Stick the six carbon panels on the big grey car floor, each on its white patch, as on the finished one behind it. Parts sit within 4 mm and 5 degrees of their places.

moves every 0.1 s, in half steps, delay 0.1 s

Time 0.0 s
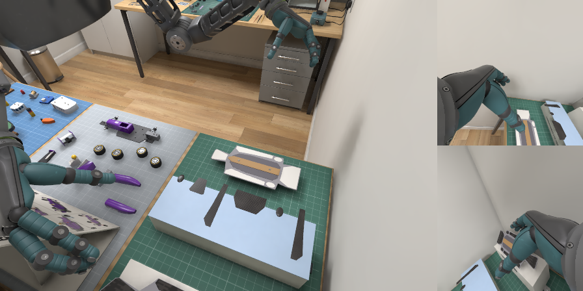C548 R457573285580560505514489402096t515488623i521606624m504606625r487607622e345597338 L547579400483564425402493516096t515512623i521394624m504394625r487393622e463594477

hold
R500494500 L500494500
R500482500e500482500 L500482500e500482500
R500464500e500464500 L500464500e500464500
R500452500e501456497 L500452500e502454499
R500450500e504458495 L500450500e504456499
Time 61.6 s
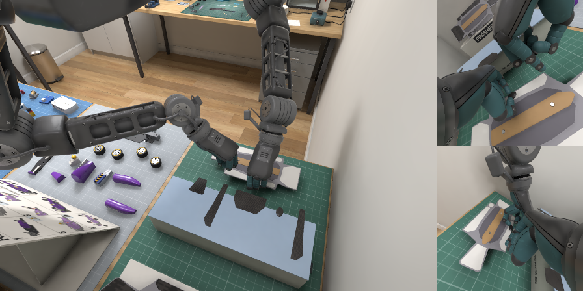C548 R501638356506600504592496460000t521544580i518548625m506544575r490540566e391582331 L522649347500600501538499593003t517466607i518440609m506456574r490460566e532556446

Lt500498499i500502499m500500497
Lm500500497
Lr500499498
hold
Lt501498499m500500499
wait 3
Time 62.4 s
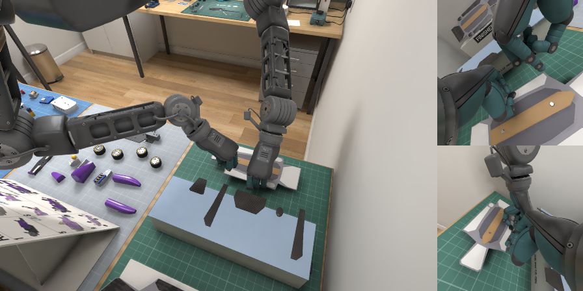C548 R501638356506600504592496460000t521544580i518548625m506544575r490540566e391582331 L522649347500600501538499593003t517466606i518440608m507456569r490459561e532556446

L497498499
L500496500497500499500
L504494499496502501500
L520496494497506502500
L534498486497508502500
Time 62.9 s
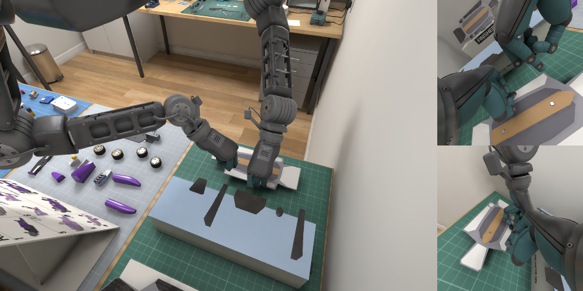C548 R501638357506600504592496460000t521544580i518548625m506544575r490540566e391582331 L523649347500600499539501592003t518466606i518440608m507456569r490459561e532556447

L542498483497510502500e496502476
L543498485498510501500
L538496484497510499500
L526498489496508501500
L515500494498504501500
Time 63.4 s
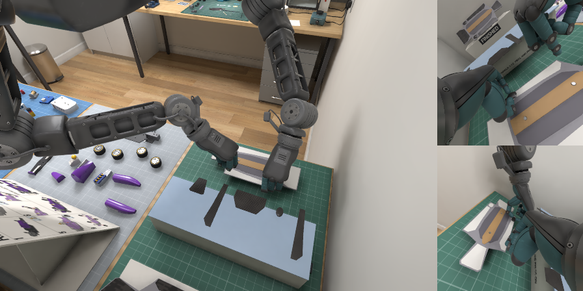C548 R501638356506600504592496460000t521544580i518548625m506544575r490540566e391582331 L533648343498600496547504588003t518466606i518440608m507456569r490459561e530557441

hold
hold
hold
Ri499501500
Rt507505504i498516504m500500505r500500501
Rt521521508i499549502m499511531r500501518
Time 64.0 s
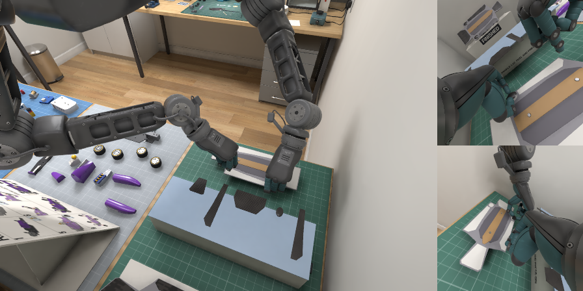C548 R501638356506600504592496460000t521544580i517548624m506544575r490540566e391582331 L534648342498600496547505588003t518466606i518440608m507456569r490459561e530558440

Rt530535506i501577488m497554551r497523546
Rt529544497i508578471m498597530r494574547
Rt516543484i510553469m500598496r493601514
Rt507527484i509526478r496581486
Rt497513489i504505495m501512492r499530486
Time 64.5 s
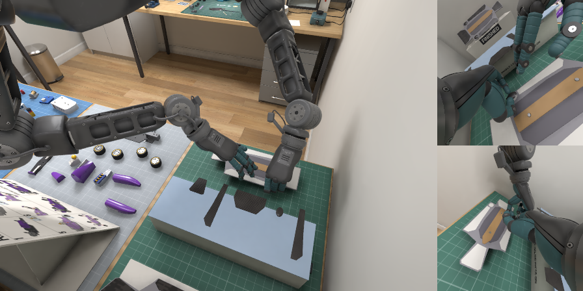C548 R501638356506600504592496460028t561597579i524638604m504642613r483623615e391582331 L534648343498600496547504588003t518466606i518440608m507456569r490459561e530558440

Rt498500501i502499501m500495504r500504497
Rt497492510i502489510m500449521r502472516
Rt492484516i503480514m500405497r505422508
Rt482480517i502476515m501404457r507403468
Rt478485510i501483509m502441441r505429443
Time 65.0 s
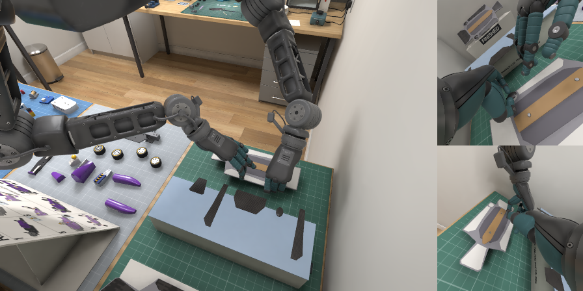C548 R501638356506600504592496460000t552592587i528623616m504574622r486584620e391582331 L534648343498600496547504588003t518466606i518440608m507456569r490459561e530558440

Rt484491504i501493502m501484459r503475447
Rt493497501i501499499
Rt498500499i501502498m500500494r500502493
R502502499497500499500t500500499i500503498m500501495r500501497
R513508494495502496500t500499500i500503498 L501500502499496498500
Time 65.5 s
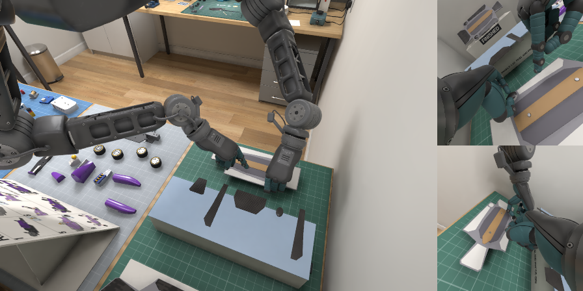C548 R501638356506600504592496460000t533580594i528606624m506539567r490538560e391582331 L534648343498600496547504588003t518466606i518440608m507456569r490459561e530558440

R525514487492504491500t500499500i500503498 L501500502499492498500
R535520481488508486500t500498500i501503498 L504500502499490498500
R539522478487510485500i501504497 L503500501499490498500
R538522481487508485500i501504497 L504500502499490496500
R530516484489506488500i500504497 L501498502499490498500
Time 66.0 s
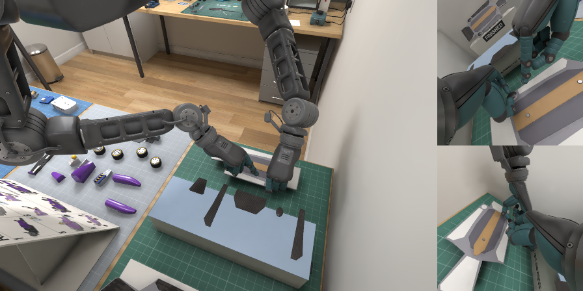C548 R509643352516599494588483456000t533578594i528606624m506540564r490538558e394584334 L535648343500600495541504591003t518466606i518440608m507456569r490459561e530557442

R518510490493504493500i500504497 L501498502499494498500
Ri500504497
Ri501504497
Ri501504497
Ri501504497 Lt499497499i500503499
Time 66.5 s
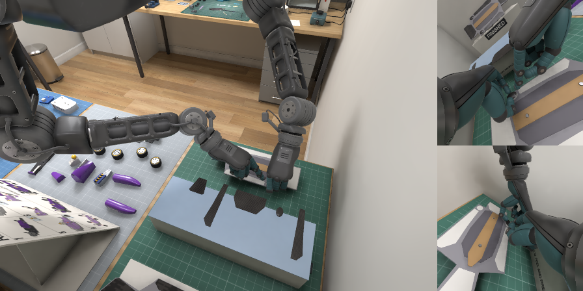C548 R513645350520597489586477455000t533578594i528606624m506540564r490538558e397585337 L535648343501600495537504593003t518466606i518440608m507456569r490459561e531557443

R499500498i500504497 L500502500t500495498i501504498m500500498r500500498
R498500497i500504497 L500504500501500502500m500500497r500500497
R497502495i500504497 L500504500t500496498m500500497
R497502495i501504497 L502504499t501497499m500499498r500499498
R498502497i501504497 Li500502499m500499498
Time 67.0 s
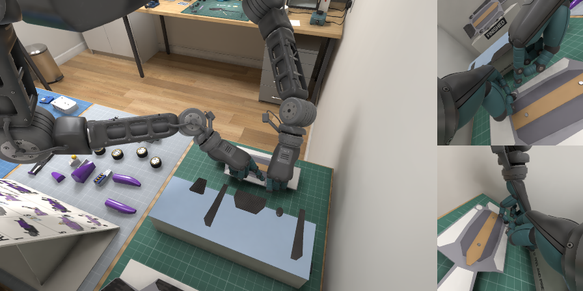C548 R512645349520597489586477455000t533578594i528606624m506540564r490538558e397585336 L535649343501600495537504593000t517462604i519444606m507456566r490459559e531557443

R498502497i501504497 L499502498t501499500m500499498r500499498
Lt500499500i500503499m500500498
R499500498 Lm500500498r500499498
Ri500504497
Ri500504497 Lt500499501i500503499
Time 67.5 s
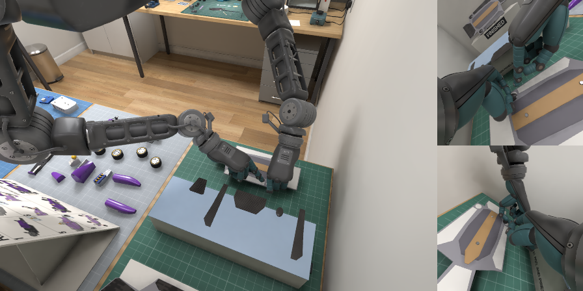C548 R512645349520597489586477455000t533578594i528606624m506540564r490538558e396585336 L535649343501600495537504593000t518461604i519445606m507455563r490457556e530557443

hold
Ri501504497 L498496501499500503500t500501501i500500499m500500502r500501502
Ri501504497 L498490504501500504500t500506502i499494501m500501504r500501505
Ri501504497 L500492507501494502500t500508502i499491502m500501509r500503507
L500496507500490500500t500507502m500501506r500502508
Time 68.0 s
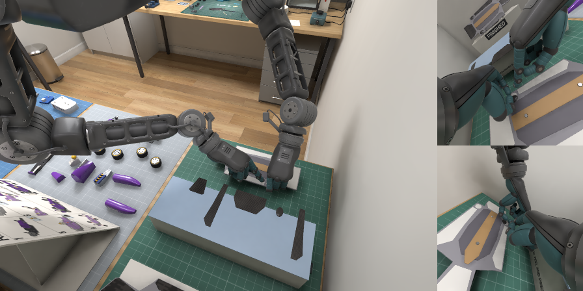C548 R512645349520597489586478455000t533578594i528606624m506540564r490538558e396585336 L535648343499600495537505593000t518463605i519443606m507456566r490458559e531557443

L500500507500492500500
L498502504m500500504
L498506501t500501500
L498510501
L498508497
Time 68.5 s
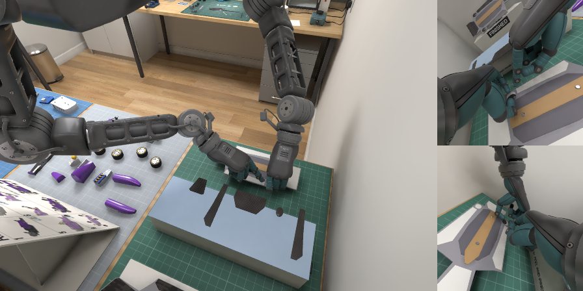C548 R512645349520597489586478455000t533578594i528606624m506540564r490538558e396585336 L534649345499600496533504594006t518469607i518438608m507457574r490460566e531557445

L498504494
L497502492
L497502492e500496490
L497502492
L498502494
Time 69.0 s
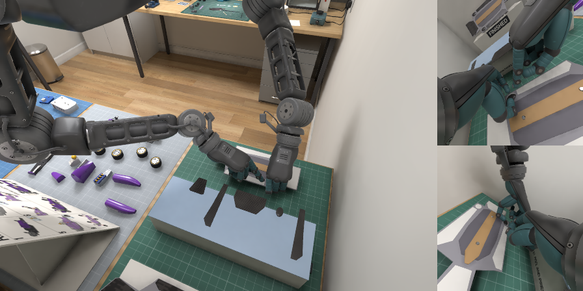C548 R512645349520597489586478455000t533578594i528606624m506540564r490538558e396584336 L534649343499600496533504594007t518469606i518438608m507457574r490460566e531557443

hold
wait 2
Lt499507502i499494500
L498500501t499508502
Lt499509502
Lt500507501
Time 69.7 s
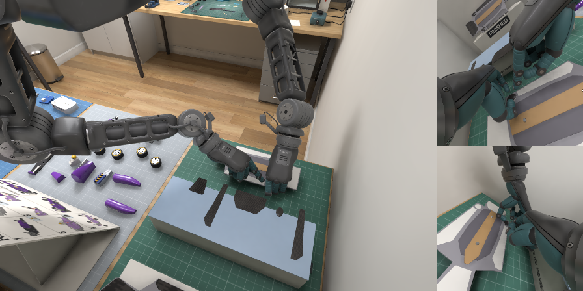C548 R512645349520597489586477455000t533578594i528606624m506540564r490538558e396584336 L534649342499600495533505594012t517472607i517433608m507457574r490460566e531557442

L501502502t500505500
hold
L501498502
L504492499t500501500
L512486497t500498500
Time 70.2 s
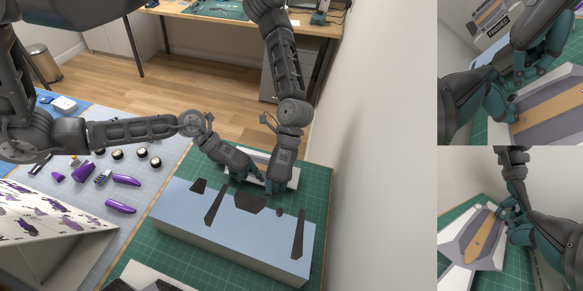C548 R512645349520597489586478455000t533578594i528606624m506540564r490538558e396584336 L534649342499600496533504594019t517478607i517432608m507457574r490460566e531556443

L520482491t500497500
L526486489t500497500
L529490490
L524494493
L512498497t500499500
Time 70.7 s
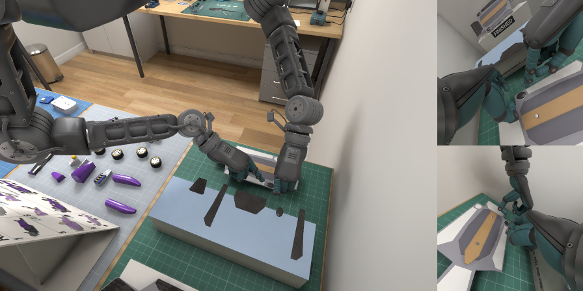C548 R512645349520597489586477455000t533578594i528606624m506540564r490538558e396584336 L539645341499600496533505594017t517476607i517432608m507457574r490460566e531555441

hold
hold
hold
R513502498
R524502496e524508493
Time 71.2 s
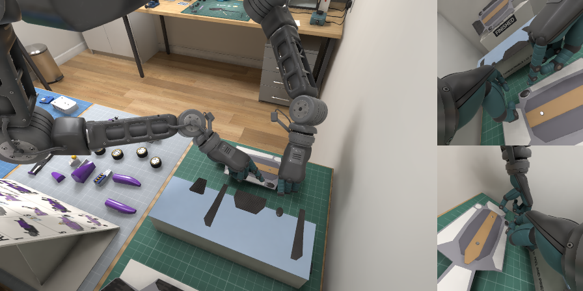C548 R513645349520597489586478455000t533578594i528606624m506540564r490538558e397585336 L541645340499600496533504594015t517475607i517432608m507457574r490460566e531555440

R531502496e533508477
R527504494e535506469
R518506495e524504479
R509510496
R502510499
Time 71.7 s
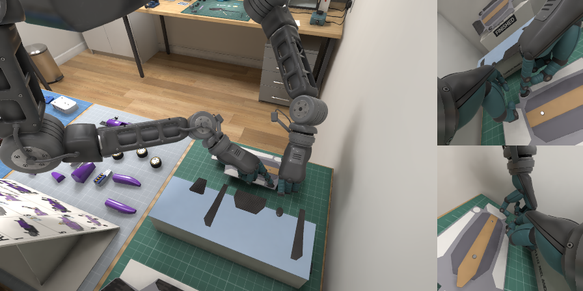C548 R519646348520597489586478455000t533578594i528606624m506540564r490538558e404586331 L541645340499600495533504594015t517475607i517432608m507457574r490460566e531555440

R500508500
R498508501
R498508501
R497508502i500504497
R497508502i500504497
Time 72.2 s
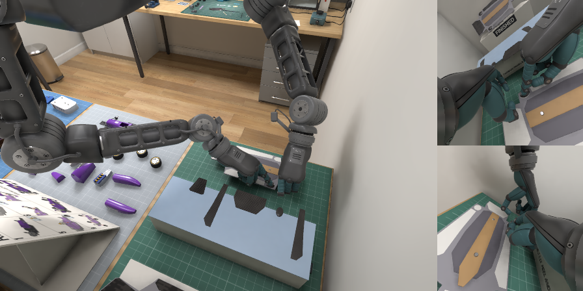C548 R519648348520597489586477455000t533578594i529607624m506540564r490538558e404586332 L541645340499600496533504594015t517475607i517432608m507457574r490460566e531555440

Ri500503497
Ri501502496
R499504498501500502500
hold
R500500500
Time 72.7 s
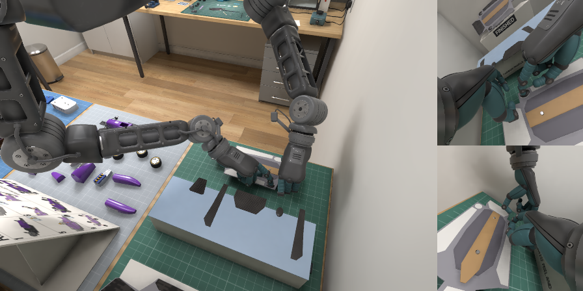C548 R518649348520597489586477455000t533578594i529611619m506540564r490538558e404586332 L541645340499600496533504594015t517475607i517432608m507457574r490460566e531555440

R498498504
R496496505
R495498503i500500502
R498502501
R498506501i500499502
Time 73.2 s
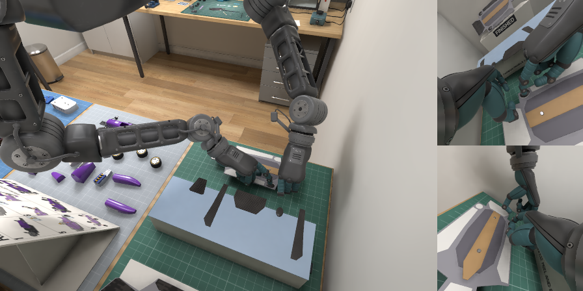C548 R517649348520597490586478455000t533578594i529612620m506540564r490538558e403586332 L541645340499600496533504594015t517475607i517432608m507457574r490460566e531555440

R498508501
R496510501i499497501
R496510501
Ri499495502
R496508501
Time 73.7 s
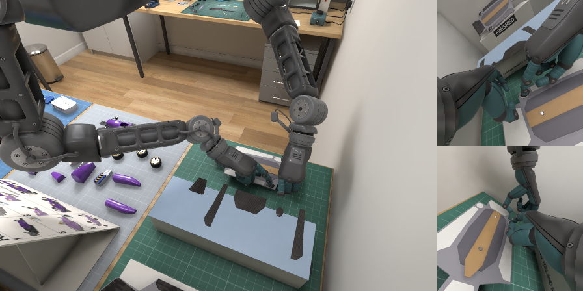C548 R517650349521597489586476455000t533578594i529613620m506540564r490538558e403586332 L541645340499600496533504594015t517475607i517432608m507457574r490460566e531555440

hold
Ri499493503
L499498498500498500500t500498500i500501500
R496510501i499492503 L497488492500480500500t500498499i500503499m500500499
R493512500i500491503 L496476483501462502500t500497500i500503500m499500500
R494512502 L494476480501456502500t500498499i500502499e518476505
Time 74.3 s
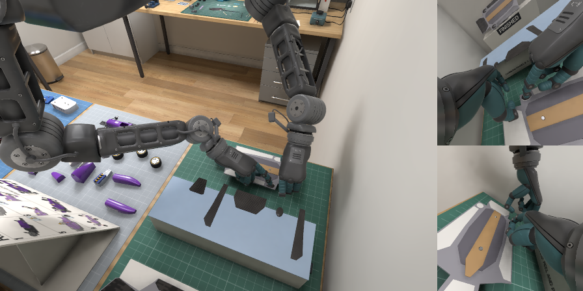C548 R517650349522597489586476455000t533578594i529613620m506540564r490538558e403586332 L541643339500600496523504597013t517473606i517433608m507457574r490460566e532554441

Ri500490504 L490482478500456500500t500499500i500501500m500500501e503496505
R494510502i499489504 L488488479500452500500i500502499m500499500e487520506
R497502499 L490486475500446500500t500502500i500500501
R499492498 L491484472500442500500t501500500
R496482501i499489503 L491482470500438500500m500500501
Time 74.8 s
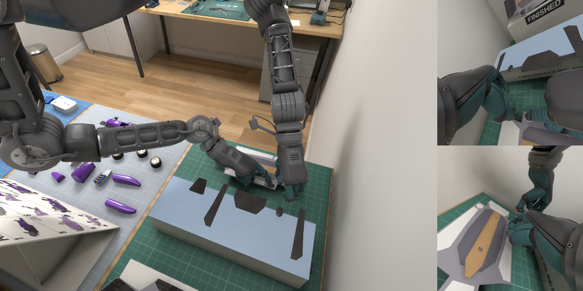C548 R517649348521597489586476455000t533578594i529608622m506540564r490538558e403586332 L538638332500600497474503596012t517472606i517435608m506456574r490460566e529558442

R489476505 L491482470500434500500e456540472
R474480515i500501500 L492482467500432500500e459530458
R458486527501498502500i501507498 L492480467499432498500e457524447
R443490534i501508498 L487486467500436500500
R440492536501498502500 L487490467500438500500
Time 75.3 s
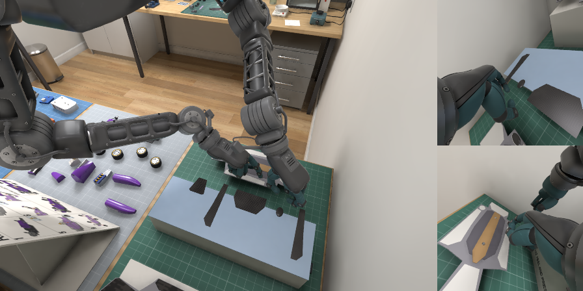C548 R510644353520598490587478455000t533578594i529606623m506540564r490538558e398585333 L536634324501600497427503569011t518471606i517434608m506456574r490460566e520566434

R443492537e459486504 L486500466502448499500e459498426
R449492532501498502500 L486508466502460499500e472482427
R470496520 L495510479502478499500e487482453
L499512496500492500500e499490484
R499500503 Le503496498
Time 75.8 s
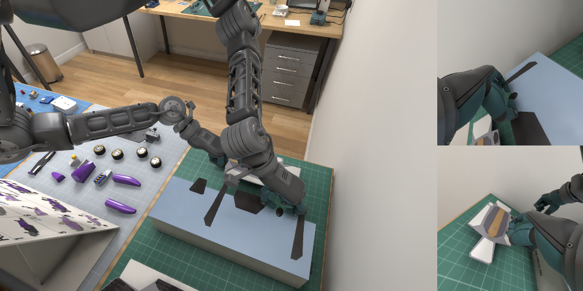C548 R498643360519598491587479456000t533578594i529610622m506540564r490538558e388581334 L533635317502600499408502538011t518471606i517434608m506456574r490460566e511564417

hold
hold
hold
L498502501499500498500t500496500i501505499
L497504502499500496500t500495500
Li501506499
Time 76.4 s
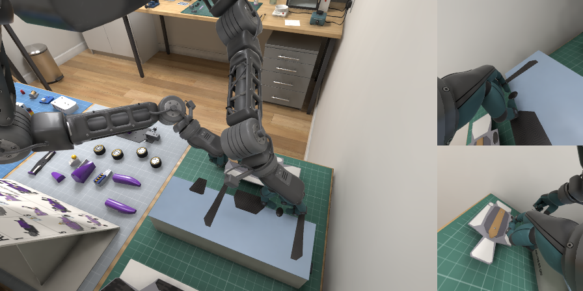C548 R498643360519598491587479456000t533578594i529610622m506540564r490538558e388581333 L533635317502600498408503538010t518471606i518435608m506456574r490460566e511564417

L498500501499500498500i500505500
Li499500500
Lt500499500
Lt500498500
L500500500t500497500i500499500
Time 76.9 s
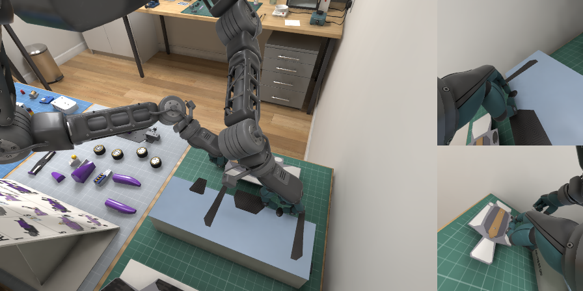C548 R498643360519598491587479456000t533578594i529610622m506540564r490538558e388581334 L533636318504600498408504538004t518466606i518439608m506456575r490460566e511565417

Lt500497500
Lt500497500
hold
Lt500501500
Lt500501499i500502499m500500499r500500499
Lm500500497r500500498
Li500502499r500500497
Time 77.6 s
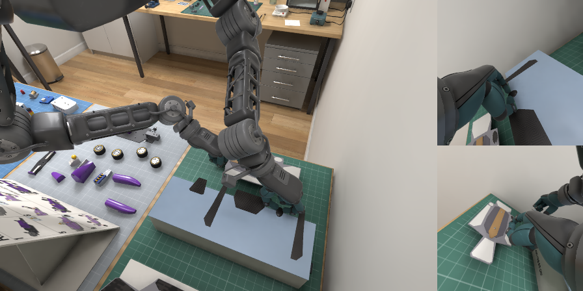C548 R498643360519598491587479456000t533578594i529610622m506540564r490538558e388581334 L533636318504600498408504538001t518464606i518439607m506456574r490460565e511565417

Lm500500497r500500497
Li500501500m500500497
Lm500500497r500499498
L500498500t500499500
L500496500i500501500
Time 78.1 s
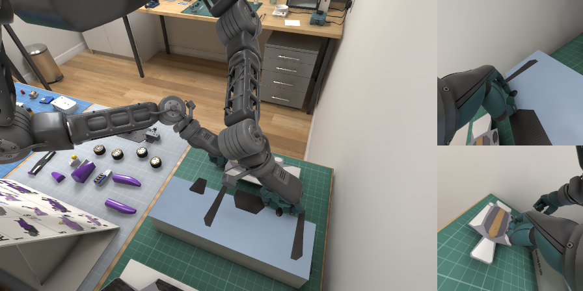C548 R498643360519598491587479456000t533578594i529610622m506540564r490538558e388581334 L533636318504600498408504538001t518464606i518440607m506456570r490459562e511565417

L500496500m500500499
L500496500
L500494500
L500492500
L502490503500504500500
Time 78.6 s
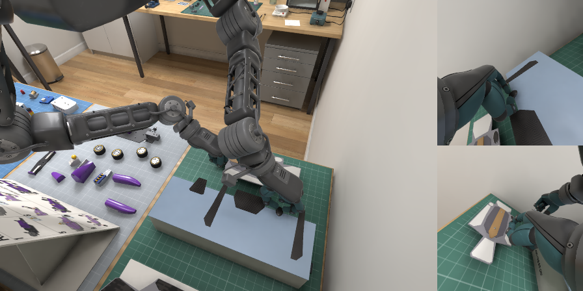C548 R498643360519598491587479456000t533578594i529610622m506540564r490538558e388581334 L533635318504600497408504538001t518464606i518440607m506456568r490459561e512565418

L509486523501518502500
R501500502 L517484546504534502500
L521494563504550502500e562490594
L516506566501560502500e563482600
L517512571500564500500e558472599
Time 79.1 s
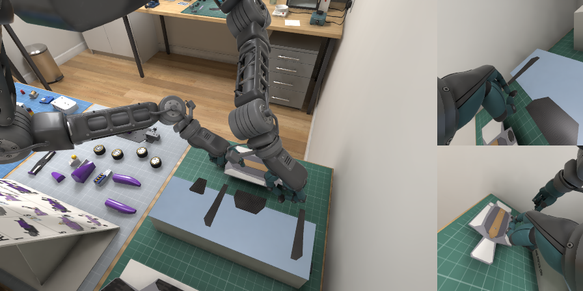C548 R498643360519598491587479456000t533578594i529610622m506540564r490538558e388581334 L535632326502600498419503559001t518464606i518440607m506456568r490459561e521564431

L517514571500566500500e552464590
L516516569500566500500e549452578
L516516569500566500500i500502499
L515516567501564502500
L515516565501560502500
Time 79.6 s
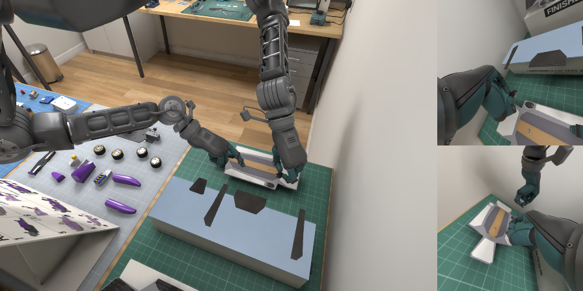C548 R498643360519598491587479456000t533578594i529610622m506540564r490538558e388581334 L539635344502600497467504594001t518464606i518440607m506456568r490459561e534553453

R504500502 L513512551500548500500t500498499e544416497
R511500505 L513510537500532500500e534428482
R513500505500498500500 L509508528501524502500e523444477
R513500505 L508506526501522502500e514462485
R515500507500498500500 L507504524500522500500
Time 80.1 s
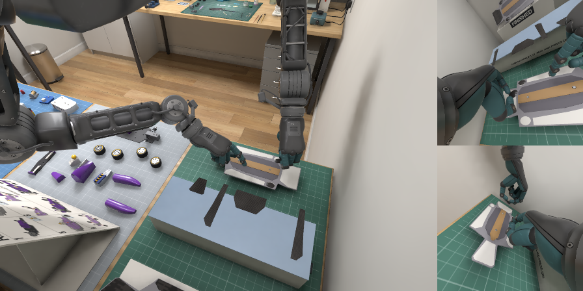C548 R500643361519598491588479457000t533578594i529610622m506540564r490538558e389582334 L543638357501600496506504600000t518464606i518441607m506456568r490459561e544535454

R515502507 L504506524500522500500
R527502515500496500500 L504514527501528502500
R547502526499492498500e548514506 L507526534500536500500
R562502530499492498500e568518492 L507532532498532501500
R562504530499492498500e568516497 L503532515498520501500
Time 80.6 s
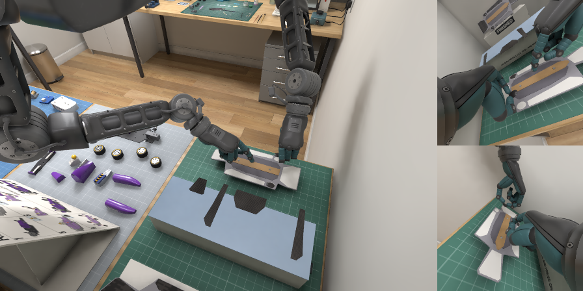C548 R507643365520598492589479460000t533578594i529610622m506540564r490538558e396585336 L545641365500600496530504595000t518464606i518441607m506456568r490459561e541541460

R557502526500492500500e557512509 L501524502499510498500
R546502524500494500500e543508514
R530500516500496500500
R512500507
hold
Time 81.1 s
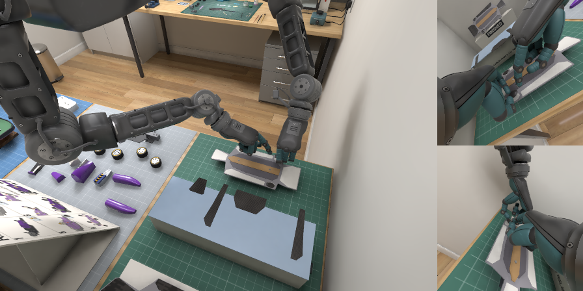C548 R521644372520598492591478465000t533578594i529610622m506540564r490538558e410588338 L545646367500600495539504592000t518464606i518441607m506456568r490459561e538547460

hold
R508506497 L503508501501502502500
R515512494 L504514499501504502500
R522514493501500497500 L503514501
R520514494 L503510501
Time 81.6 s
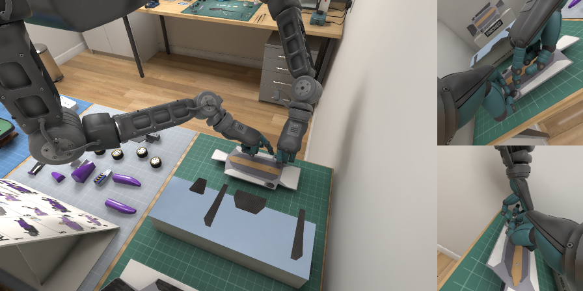C548 R522645371520598492591478465000t533578594i529610622m506540564r490538558e412588338 L545648367500600496540504592000t518464606i518441607m506456568r490459561e538548459

R514512495 L500508500
R509512496
R506512498 L499502498
R500512500
R496512501
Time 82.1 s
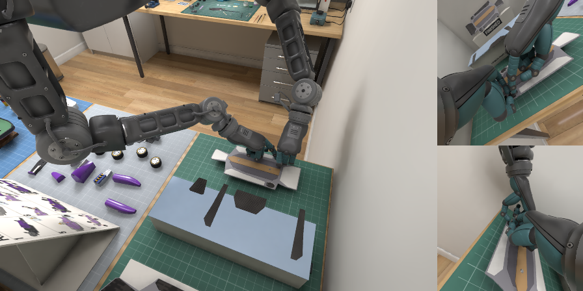C548 R526649370521597493591477465000t533578594i529610622m506540564r490538558e415588338 L546650367500600496540504592000t517464606i518441607m506456568r490459561e537549458

R493514500
Ri500499500
hold
Ri500496501
hold
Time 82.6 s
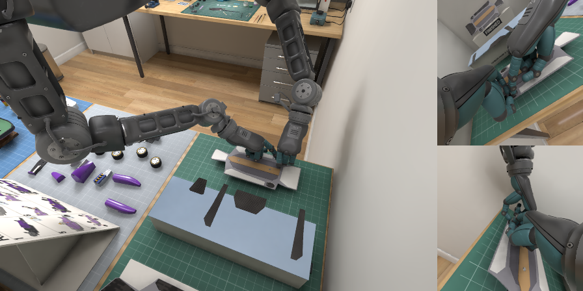C548 R526650371523597493591476465000t533578594i529613620m506540564r490538558e414588338 L546650367500600496540504592000t517464606i518441607m506456568r490459561e537549458

Lt501499500i500501500
Lt500499500
Lt500501500i500499500
Ri499495502 Lt500503501i500496500
Lt500506501i499494500
Lt500510501i499490500m500500503r500501502
Ri499494503 L501500502t500511501i499493500m500500504r500501504
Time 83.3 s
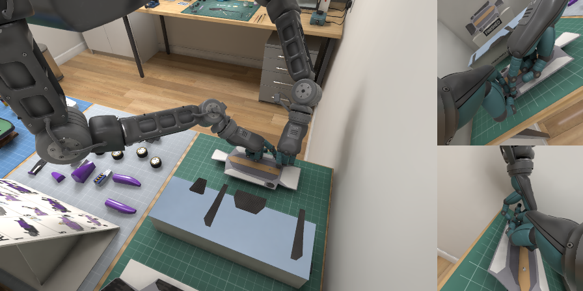C548 R526650370523597493591476465000t533578594i529613620m506540564r490538558e414588338 L546650366500600496540504592007t517468606i518436607m506456568r490459561e537549458

Ri499494503 Lt500512502i499494501m500500505
Ri499493503 Lt500504500i499496501r500500503
Ri499492503 Lt500499499i499496501m500500502
Ri499492503 Lt500497499
Ri499491503 Lm500500501
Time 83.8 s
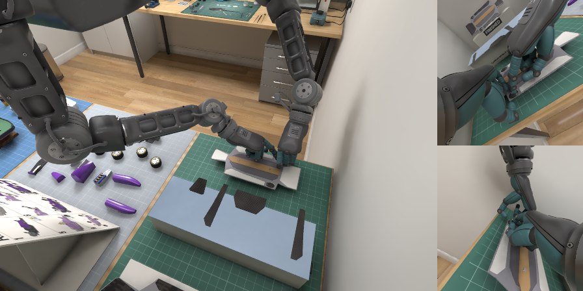C548 R526650371523597493591476465000t533578594i529612621m506540564r490538558e414588338 L546650367500600496540504592017t517476607i517432607m506456573r490460566e537549458

hold
R494510499 Li499497501
R494512499i499491503 L496498498
R493512500 L498492497i499497502
R493514500 L502484496
L509476499i500502500
Ri499490504 L512472497500498500500
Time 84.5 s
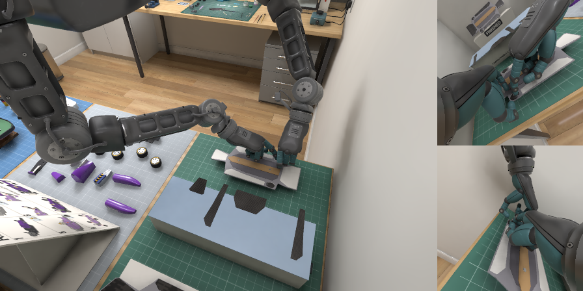C548 R526650371524597492590475465000t533578594i529611621m506540564r490538558e414588338 L546648366500600496540504591017t517475606i517429609m506456574r490460566e537548459

R494502499 L518470488500484500500
R496492498i500489504 L524468479500466500500i500501499
R497482499i500491503 L527468476500458500500
R491476504 L529470478500460500500e525446483
R469480511499500503500i500503499 L517482486500476500500
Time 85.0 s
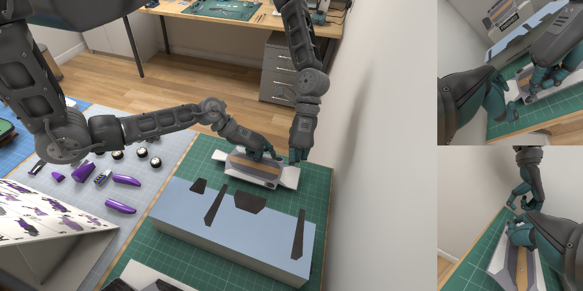C548 R525648370522597493591477465000t533578594i528602624m506540564r490538558e414588338 L552640362501600496521504598016t517475606i517431608m506456574r490460566e541541459

R444490521i500506498
R427496531499500503500i500507497e450492498 L497502502
R423496533501500502500i500505498
R424496530501500502500
R422498534502500503500
